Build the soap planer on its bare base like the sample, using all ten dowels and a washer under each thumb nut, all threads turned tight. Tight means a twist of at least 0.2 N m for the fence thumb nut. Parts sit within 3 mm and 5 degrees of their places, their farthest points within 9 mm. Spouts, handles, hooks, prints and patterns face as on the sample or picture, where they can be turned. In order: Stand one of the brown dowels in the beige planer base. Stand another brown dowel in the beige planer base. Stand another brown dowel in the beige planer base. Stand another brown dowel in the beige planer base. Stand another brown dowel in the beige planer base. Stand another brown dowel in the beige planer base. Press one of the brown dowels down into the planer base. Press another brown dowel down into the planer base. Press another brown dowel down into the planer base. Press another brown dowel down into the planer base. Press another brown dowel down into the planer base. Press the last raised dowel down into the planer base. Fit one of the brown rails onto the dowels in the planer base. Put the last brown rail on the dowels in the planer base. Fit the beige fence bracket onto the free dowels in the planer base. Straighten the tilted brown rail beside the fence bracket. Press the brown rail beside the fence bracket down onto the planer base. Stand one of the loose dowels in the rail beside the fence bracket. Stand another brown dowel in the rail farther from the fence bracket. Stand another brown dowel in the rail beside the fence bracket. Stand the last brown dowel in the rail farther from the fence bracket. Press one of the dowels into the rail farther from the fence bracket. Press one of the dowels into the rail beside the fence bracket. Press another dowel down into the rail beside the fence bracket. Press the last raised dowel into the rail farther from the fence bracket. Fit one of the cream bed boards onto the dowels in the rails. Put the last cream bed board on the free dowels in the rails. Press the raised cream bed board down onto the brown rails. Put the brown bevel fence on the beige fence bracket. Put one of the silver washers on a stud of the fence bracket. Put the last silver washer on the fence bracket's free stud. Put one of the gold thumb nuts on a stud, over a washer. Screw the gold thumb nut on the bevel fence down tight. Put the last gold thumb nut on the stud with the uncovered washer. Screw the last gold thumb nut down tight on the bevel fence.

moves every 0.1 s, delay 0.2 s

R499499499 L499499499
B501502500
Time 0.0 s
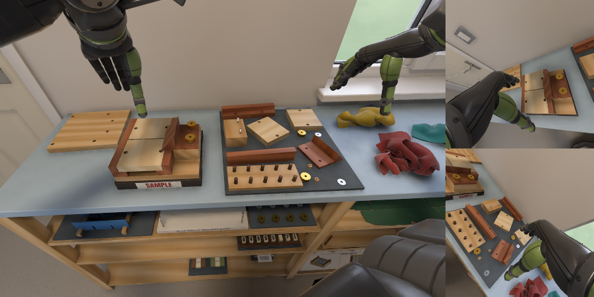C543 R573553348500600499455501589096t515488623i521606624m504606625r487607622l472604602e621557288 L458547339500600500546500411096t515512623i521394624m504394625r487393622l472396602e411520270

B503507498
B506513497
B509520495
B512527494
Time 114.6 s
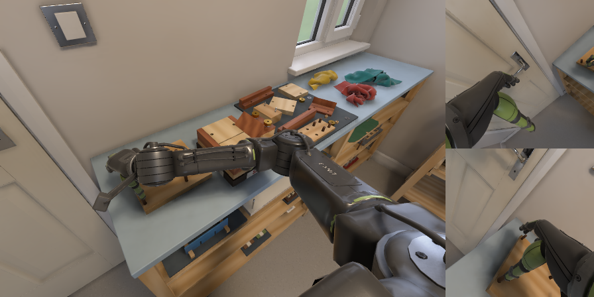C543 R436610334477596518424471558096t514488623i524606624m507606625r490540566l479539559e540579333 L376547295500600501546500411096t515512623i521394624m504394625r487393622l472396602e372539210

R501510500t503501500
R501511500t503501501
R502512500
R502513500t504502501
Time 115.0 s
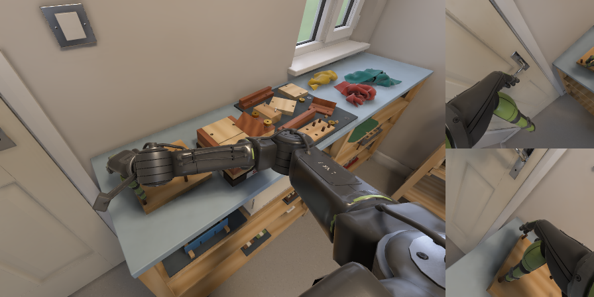C543 R436611334478596517423472558096t513486622i524606624m507606625r490540566l479539559e539580333 L376547295500600501546500411096t515512623i521394624m504394625r487393622l472396602e372539210

hold
Rt505503501
hold
hold
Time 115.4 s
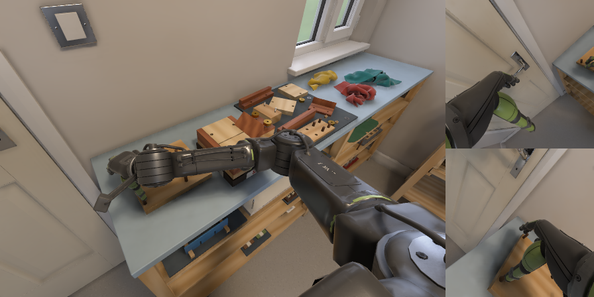C543 R436612334479596517423473558096t513487622i524606624m507606625r490540566l479539559e539580333 L376547295500600501546500411096t515512623i521394624m504394625r487393622l472396602e372539210

R501511500t505503501
R501513500
R501515500
R502517500t506504501
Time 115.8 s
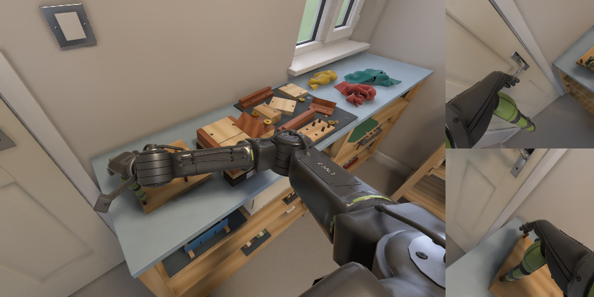C543 R436612334479596517423473558096t514487622i524606624m507606625r490540566l479539559e539580333 L376547295500600501546501411096t515512623i521394624m504394625r487393622l472396602e372539210

R502517500501501502500
R502517501t507504501
Rt508502500
hold
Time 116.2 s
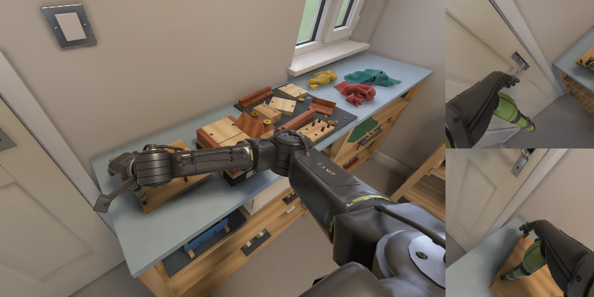C543 R436613334480597516423474558096t513490623i524606624m507606625r490540566l479539559e539581333 L376547295500600501546501411096t515512623i521394624m504394625r487393622l472396602e372539210

R500512502t509502500
R500506501
R500501501
R500497500t505502501
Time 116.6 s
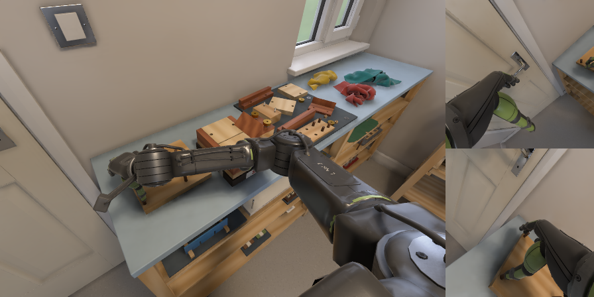C543 R436613334480597516423475558096t516489622i524606624m507606625r490540566l479539559e539580333 L376547295500600501546500411096t515512623i521394624m504394625r487393622l472396602e372539210

R500490499
R501484499t498503501
R502487499t499499501
R502495499t498497500
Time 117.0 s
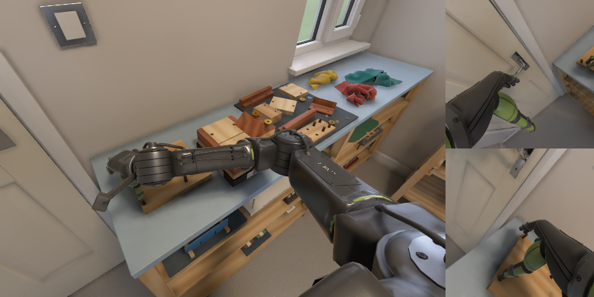C543 R436609334478596517424472558096t520491623i524606624m507606625r490540566l479539559e540579333 L376547295500600500546500411096t515512623i521394624m504394625r487393622l472396602e372539210

Rt499497500
R501499500t497498499
hold
hold
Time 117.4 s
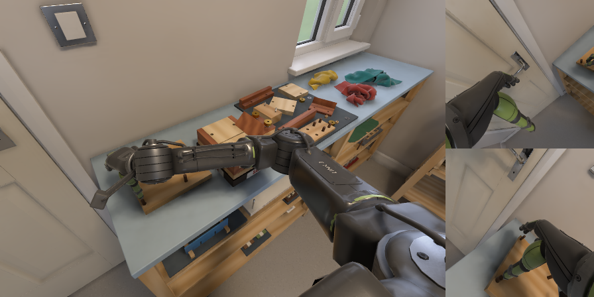C543 R436608334477596517424471558096t517488623i524606624m507606625r490540566l479539559e540579333 L376547295500600500546500411096t515512623i521394624m504394625r487393622l472396602e372539210

hold
Rt499500500
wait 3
R504492502500501500500
R508485505500502500500
R518486513500504500500
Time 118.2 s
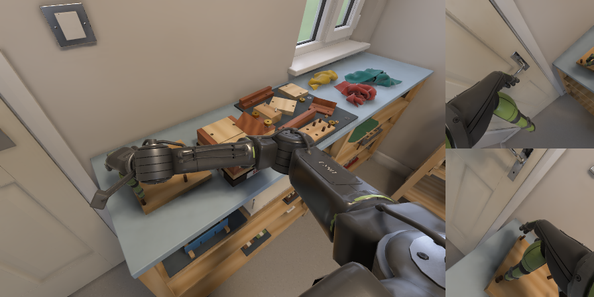C543 R436608334478596517424472558096t515488623i524606624m507606625r490540566l479539559e540579333 L376547295500600500546500411096t515512623i521394624m504394625r487393622l472396602e372539210

R529491520500507500500e524492504
R538495527500510500500e532493503
R542495531500511500500e536494501
R541497530500511500500
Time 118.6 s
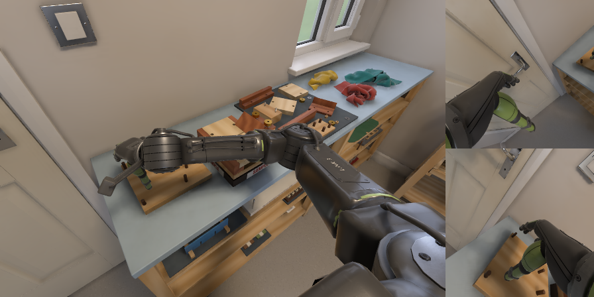C543 R445603341479596519429471564096t515488623i524606624m507606625r490540566l479539559e550576335 L376547295500600500546500411096t515512623i521394624m504394625r487393622l472396602e372539210

R536499526500509500500
R527504519500507500500
R518507513500505500500
R510509506
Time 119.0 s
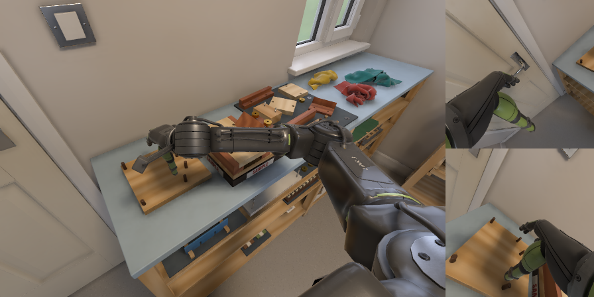C543 R461603353482596522439471574096t515488623i524606624m507606625r490540566l479539559e562575333 L376547295500600500546500411096t515512623i521394624m504394625r487393622l472396602e372539209

R504507502
R501503500
hold
hold
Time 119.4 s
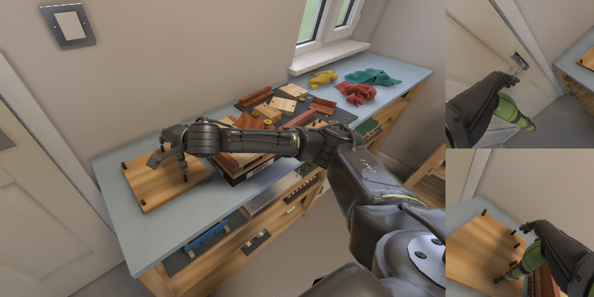C543 R465606356483596523442472576096t515488623i524606624m507606625r490540566l479539559e564576333 L376547295500600500546500411096t515512623i521394624m504394625r487393622l472396602e372539209

hold
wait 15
R501502499
R501504499
R501505499
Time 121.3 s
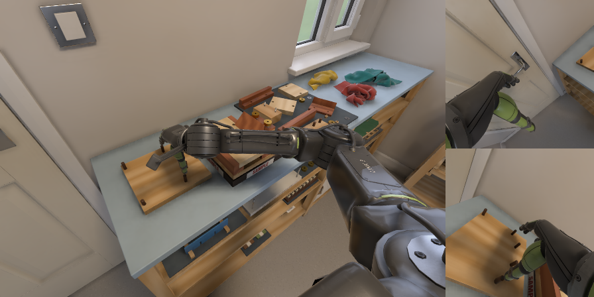C543 R465607356483596523441472576096t515488623i524606624m507606625r490540566l479539559e564577333 L376547295500600500546500411096t515512623i521394624m504394625r487393622l472396602e372539209

R501505499
R501506500
R501506500
R501507500
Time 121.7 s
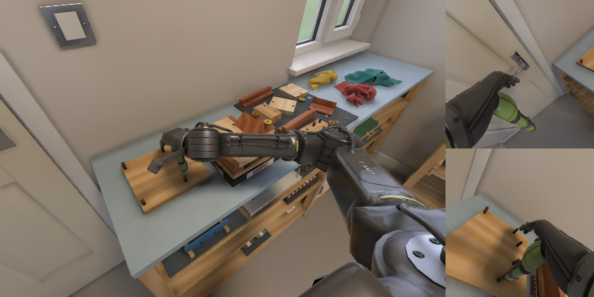C543 R464609356483596523441471576096t515488623i524606624m507606625r490540566l479539559e564578332 L376547295500600500546500411096t515512623i521394624m504394625r487393622l472396602e372539210

R501509501t501500500
R501510501
R501512500
Rt503501501
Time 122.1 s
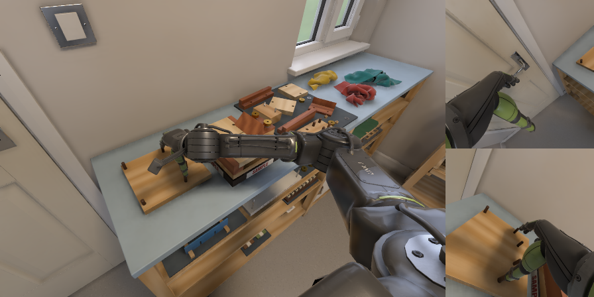C543 R464610357483596522441472576096t513487622i524606624m507606625r490540566l479539559e564578332 L376547295500600501546500411096t515512623i521394624m504394625r487393622l472396602e372539210

Rt505501501
hold
Rt506501500
Rt507501500
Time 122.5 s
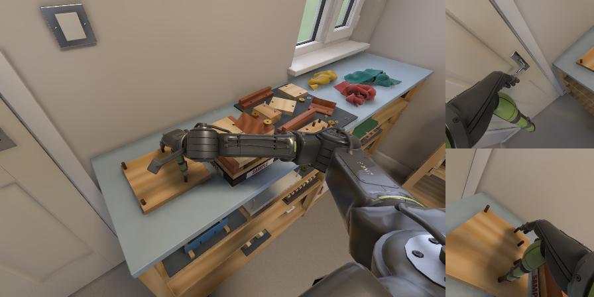C543 R464610357484596521441473576096t512487623i524606624m507606625r490540566l479539559e564578333 L376547295500600501546500411096t515512623i521394624m504394625r487393622l472396602e372539210

R502510499
R501511499t505502501
R501512499t504502501e502504498
R501513499t508501501
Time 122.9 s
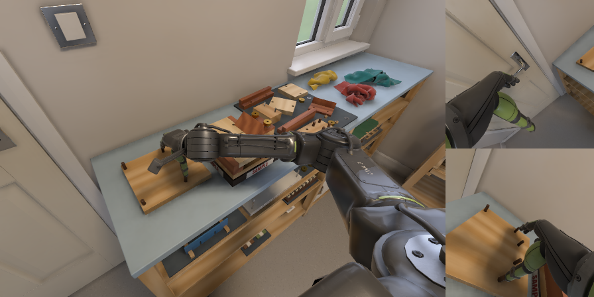C543 R464611357484596522441473576096t513488622i524606624m507606625r490540566l479539559e564579332 L376547295500600501546500411096t515512623i521394624m504394625r487393622l472396602e372539210

Rt506501500
Rt508501500
R501511499t508501500
Rt507501500
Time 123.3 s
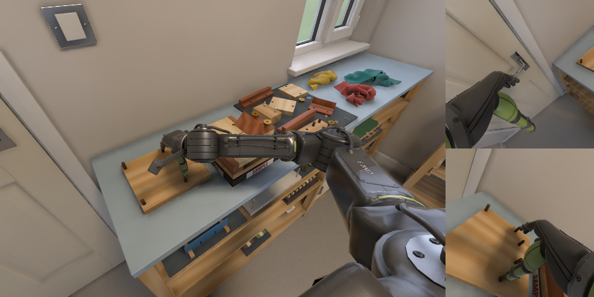C543 R464611357484596521441473576096t514488622i524606624m507606625r490540566l479539559e564578333 L376547295500600501546501411096t515512623i521394624m504394625r487393622l472396602e372539210

Rt500502500
R501512498t503502500
R501513498t499502500
R502514499t504501500
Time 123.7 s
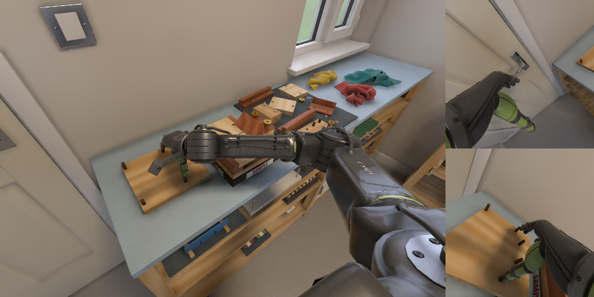C543 R464612356484596521441473576096t514488622i524606624m507606625r490540566l479539559e564578332 L376547295500600501546500411096t515512623i521394624m504394625r487393622l472396602e372539210

R502516499
R502517500t501501501
R502518499t505501501
Rt504501501
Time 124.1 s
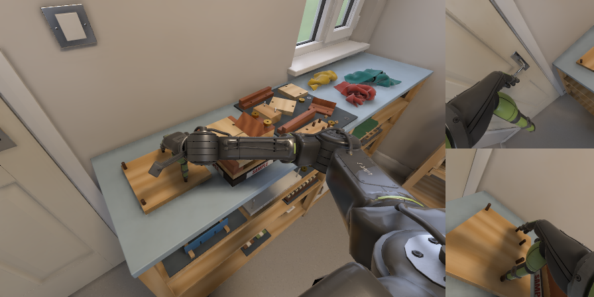C543 R464613357484596521441473576096t513489622i524606624m507606625r490540566l479539559e564579333 L376547295500600501546501411096t515512623i521394624m504394625r487393622l472396602e372539210

Rt506501501
Rt505501500
hold
R502512500t506501501
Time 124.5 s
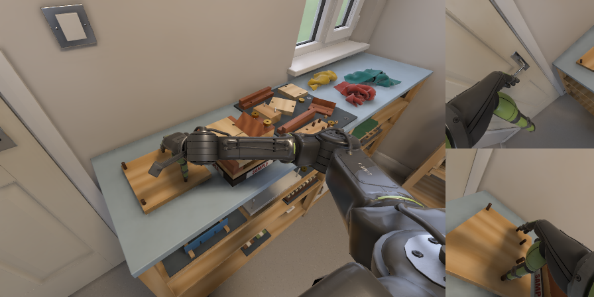C543 R464613356484596521441474576096t513490622i524606624m507606625r490540566l479539559e563579333 L376547295500600501546501411096t515512623i521394624m504394625r487393622l472396602e372539210

R501505500t505502501
R501499500t505502501
R501494500
R501487499
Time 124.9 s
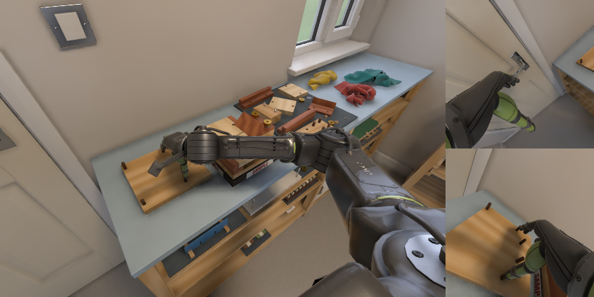C543 R464612356484597521441474576096t516490622i524606624m507606625r490540566l479539559e564579332 L376547295500600500546500411096t515512623i521394624m504394625r487393622l472396602e372539210

R501483499t500500501
R501487499t495497500
Rt496497500
Rt500497500
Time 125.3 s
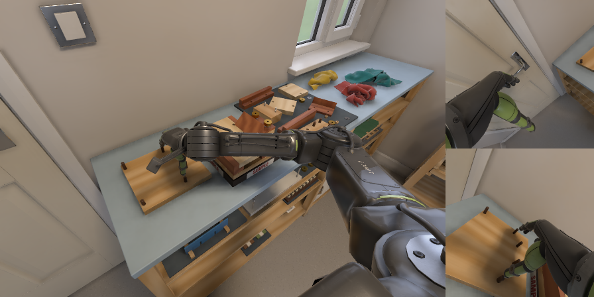C543 R464607356483596522441472576096t516491623i524606624m507606625r490540566l479539559e564577332 L376547295500600500546500411096t515512623i521394624m504394625r487393622l472396602e372539210

hold
Rt501499500
hold
R501495501
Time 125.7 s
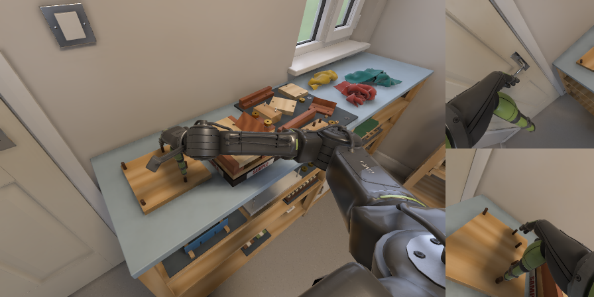C543 R464607356483596523441472576096t516488623i524606624m507606625r490540566l479539559e564577332 L376547295500600500546500411096t515512623i521394624m504394625r487393622l472396602e372539209

R501488504
R500485514e499488504
R499489527
R499497531
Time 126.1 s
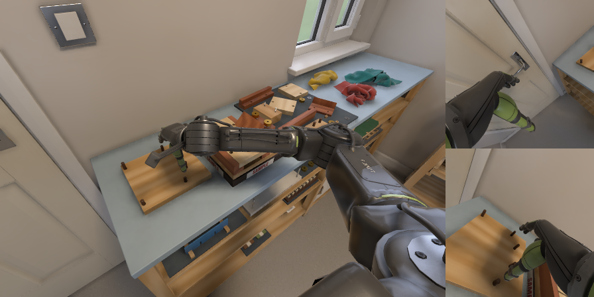C543 R464603360483596523441472576096t515488623i524606624m507606625r490540566l479539559e564574333 L376547295500600500546500411096t515512623i521394624m504394625r487393622l472396602e372539210

R499504525
R500508515
R501508506
R501505500
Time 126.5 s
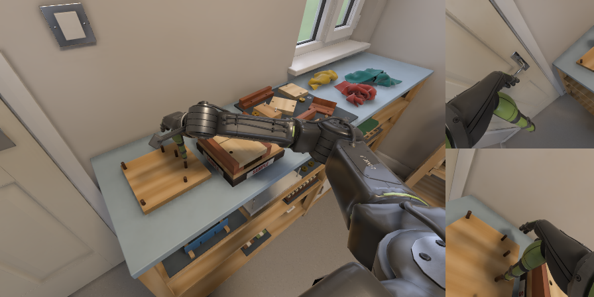C543 R463605369483596522441472576096t515488623i524606624m507606625r490540566l479539559e563574334 L376547295500600500546500411096t515512623i521394624m504394625r487393622l472396602e372539209

hold
hold
hold
hold
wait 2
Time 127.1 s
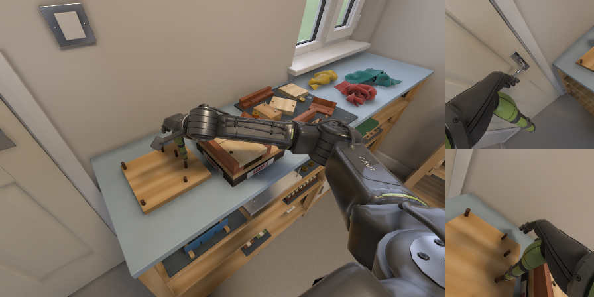C543 R463606370483596523441472576096t515488623i524606624m507606625r490540566l479539559e563575333 L376547295500600500546500411096t515512623i521394624m504394625r487393622l472396602e372539209

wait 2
R501502500
R501504500
R501505499
R501505499
R500505499
R500505500
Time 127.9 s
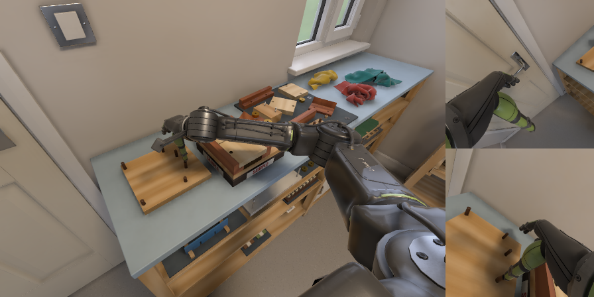C543 R463608369483596523441472576096t515488623i524606624m507606625r490540566l479539559e563576333 L376547295500600500546500411096t515512623i521394624m504394625r487393622l472396602e372539209

R500506500
R500507501
R501509501
R501511500501501500500
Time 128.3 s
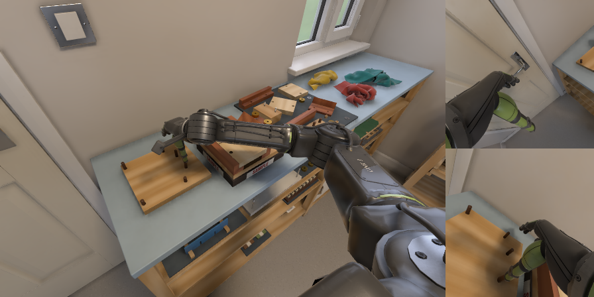C543 R462610370483596522441472576096t514487623i524606624m507606625r490540566l479539559e562576333 L376547295500600501546500411096t515512623i521394624m504394625r487393622l472396602e372539210

R501512500t503501501
R502513500t504502501
R502513500t505502501
R502512500501500501500t506502501
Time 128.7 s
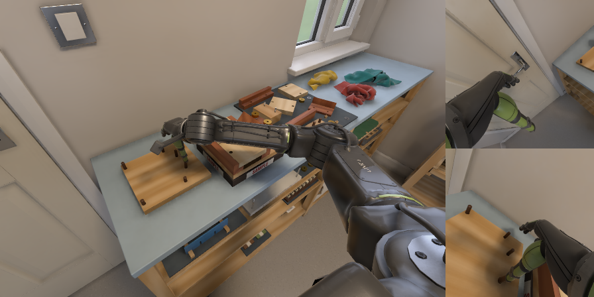C543 R462610370484596522442472576096t512487622i524606624m507606625r490540566l479539559e561577334 L376547295500600501546500411096t515512623i521394624m504394625r487393622l472396602e372539210

Rt507502501
hold
R502511500t507502501
R502512500t508503501
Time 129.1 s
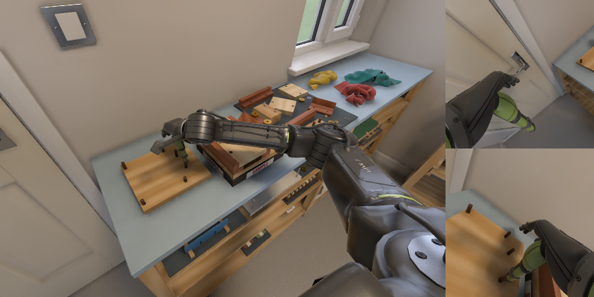C543 R462611370484596522441473576096t513487622i524606624m507606625r490540566l479539559e561577334 L376547295500600501546500411096t515512623i521394624m504394625r487393622l472396602e372539210

hold
R502513500
R501513500t507502501
hold
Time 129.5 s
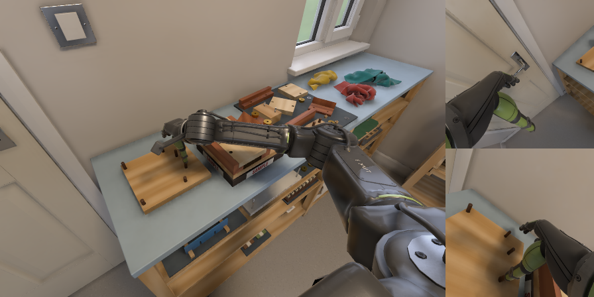C543 R462611370484596522441473576096t515488623i524606624m507606625r490540566l479539559e561577334 L376547295500600501546500411096t515512623i521394624m504394625r487393622l472396602e372539210

hold
hold
Rt505502500
R502510499t504502500
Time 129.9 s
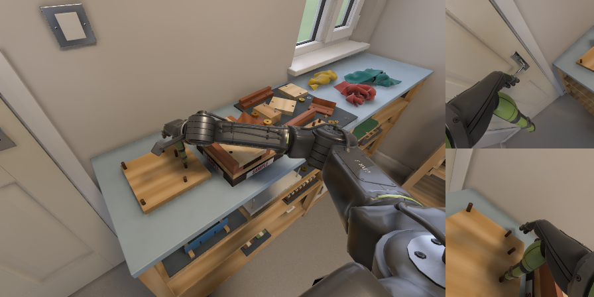C543 R462612370484596522441473576096t517488623i524606624m507606625r490540566l479539559e561577333 L376547295500600501546500411096t515512623i521394624m504394625r487393622l472396602e372539210

R502511499
R502512500t505501500
R502513500t505501500
R502515500
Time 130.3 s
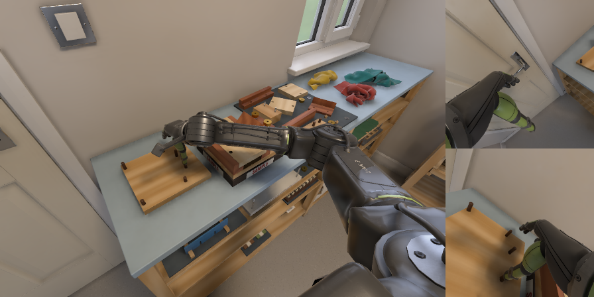C543 R462612370484596522441473576096t517488623i524606624m507606625r490540566l479539559e561578333 L376547295500600501546500411096t515512623i521394624m504394625r487393622l472396602e372539210

R502516500t505502500
R503518500t504503500
Rt502503500
R502518501t500503501
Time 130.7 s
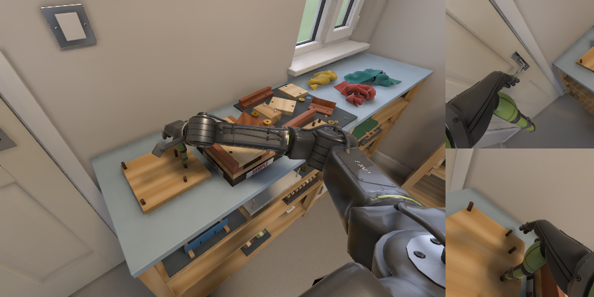C543 R462613370484596521441473576096t517489622i524606624m507606625r490540566l479539559e561578333 L376547295500600501546501411096t515512623i521394624m504394625r487393622l472396602e372539210

Rt502502501
Rt502502501
R503513501t502502501
R503507500t500502501e505503498
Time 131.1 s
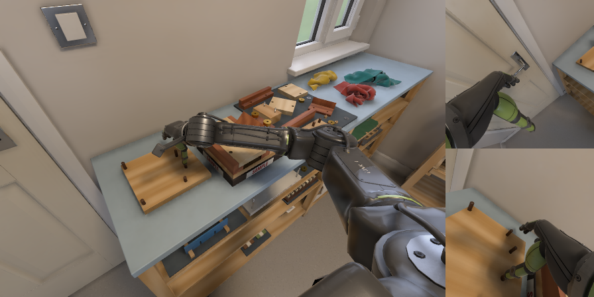C543 R462613370484596521441474576096t516490622i524606624m507606625r490540566l479539559e561578334 L376547295500600501546501411096t515512623i521394624m504394625r487393622l472396602e372539211

R503502501t498502500e504500499
R502497501t503501500
R502490501t502501500
R502484500t501501501
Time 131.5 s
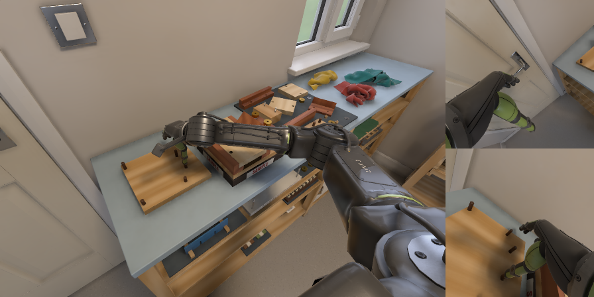C543 R463612370484596521441474576096t516491622i524606624m507606625r490540566l479539559e562577333 L376547295500600500546500411096t515512623i521394624m504394625r487393622l472396602e372539210

R501486499t499498501
R501493499t497497501
Rt498497500
Rt500498500
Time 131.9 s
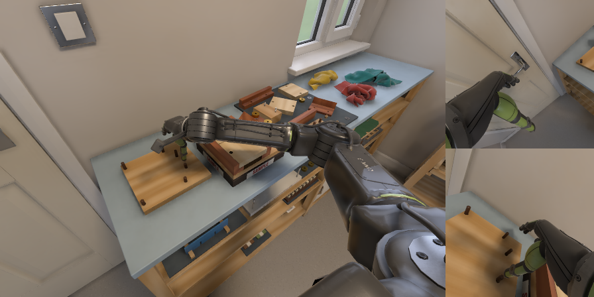C543 R463608370483596523442472576096t517490623i524606624m507606625r490540566l479539559e562575333 L376547294500600500546500411096t515512623i521394624m504394625r487393622l472396602e372539209

Rt500499500
hold
R501496500t499500500
R500490500
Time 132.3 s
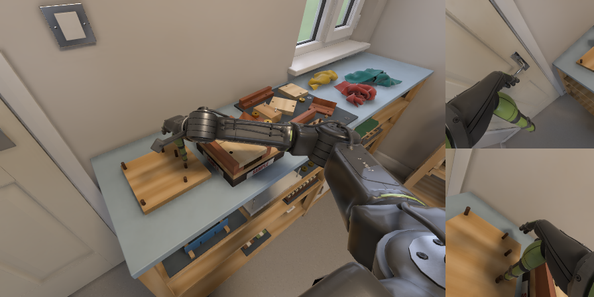C543 R463608370483596523442471576096t516488623i524606624m507606625r490540566l479539559e563575333 L376547294500600500546500411096t515512623i521394624m504394625r487393622l472396602e372539209

R497486504
R491488512
R485491520
R482495524
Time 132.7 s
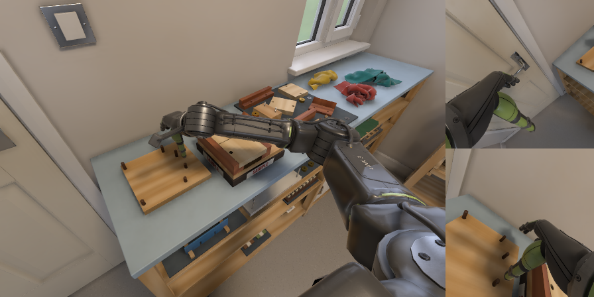C543 R461604373483596523442471576096t515488623i524606624m507606625r490540566l479539559e560573334 L376547295500600500546500411096t515512623i521394624m504394625r487393622l472396602e372539209

R484499522
R489505515e485497502
R495508508e493501500
R499507503e497504499
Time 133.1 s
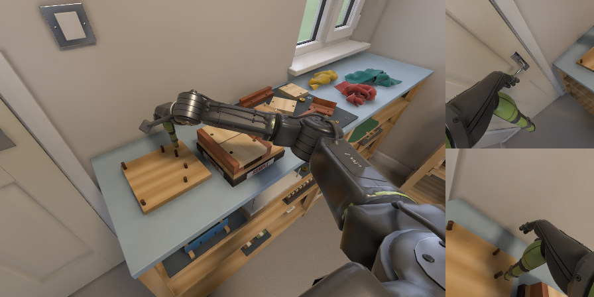C543 R454604381483596523442472576096t515488623i524606624m507606625r490540566l479539559e552572335 L376547294500600500546500411096t515512623i521394624m504394625r487393622l472396602e372539209

R501504501
R502502500
hold
hold
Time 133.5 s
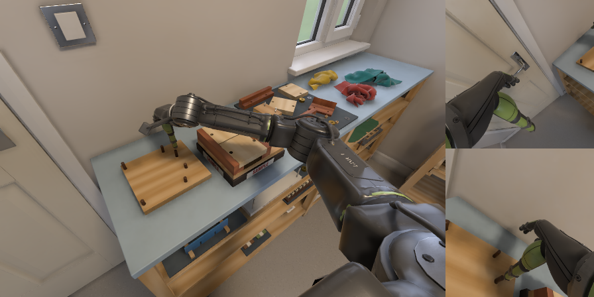C543 R453606382483596523442471576096t515488623i524606624m507606625r490540566l479539559e551573335 L376547294500600500546500411096t515512623i521394624m504394625r487393622l472396602e372539209

R501499499
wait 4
R501502500
R501504500
R501505499
R501504499
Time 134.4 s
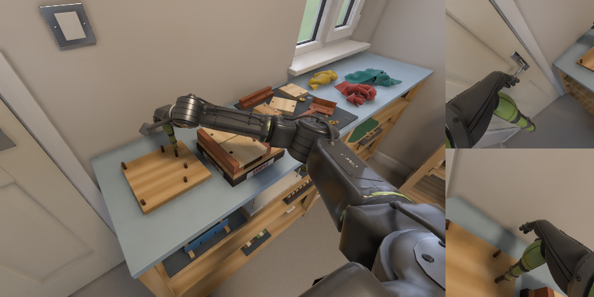C543 R453607382483596523442472576096t515488623i524606624m507606625r490540566l479539559e551574335 L376547294500600500546500411096t515512623i521394624m504394625r487393622l472396602e372539209

R500505500
R500505500
R501506500
R502507500
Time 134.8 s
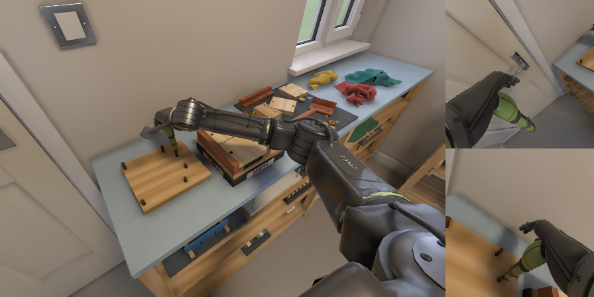C543 R453609382483596523442471576096t515488623i524606624m507606625r490540566l479539559e551575335 L376547294500600500546500411096t515512623i521394624m504394625r487393622l472396602e372539209

R501508500 L501499500
R501510500
R501511500t503500500
R502512500t504500500
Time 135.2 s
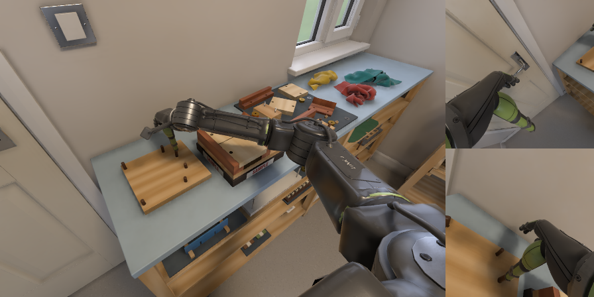C543 R453610383483596523442472576096t513488623i524606624m507606625r490540566l479539559e550575335 L376547295500600501546500411096t515512623i521394624m504394625r487393622l472396602e372539210

R502512500t505500500
Rt507500501
Rt506500501
Rt508500501
